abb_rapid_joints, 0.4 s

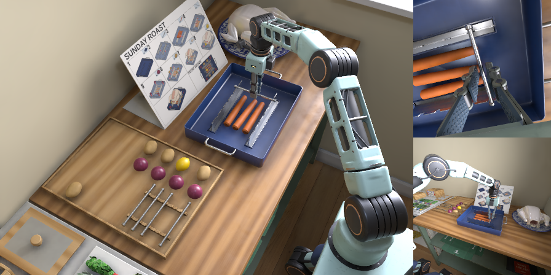R joints 48 55 12 58 -11 67 -38, 514 -432 59, 0 0 -100, 2 -100 0, 16. Torso joints 351. Base. Camera 130 609 1148, 31 -55 -78, -87 -49 0
MoveAbsJ [47.7,55.4,12.2,58.3,-10.7,67.5,-37.7], vmax, fine, tool0;
g_MoveTo 16.4;
Set_torso [351.1];
Set_base [0.0,0.0,0.0];

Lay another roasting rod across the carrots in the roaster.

MoveAbsJ [47.4,53.0,12.6,58.8,-10.5,69.3,-38.2], vmax, fine, tool0;
Set_base [0.0,-0.1,0.0];
